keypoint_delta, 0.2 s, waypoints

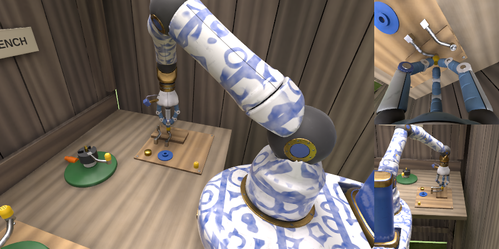R -67 433 723, 0 100 0, -10 0 100, 11, tips 0 -15 146, 10 6 146, -12 6 146. Base. Camera 506, 2 52 85, 100 -3 0

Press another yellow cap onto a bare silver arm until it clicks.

R500496500502501480498501521t500492500i510506501m491506501 B500500500
